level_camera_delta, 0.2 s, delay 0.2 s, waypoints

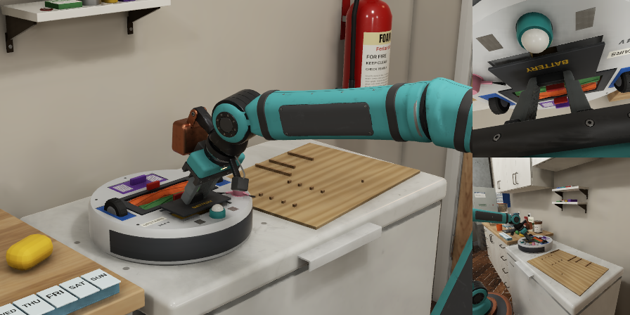R -76 580 1451, -39 83 39, -70 1 -71, 35. Camera 684, 0 33 94, 100 -1 0

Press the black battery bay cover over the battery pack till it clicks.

R498526502500500500466
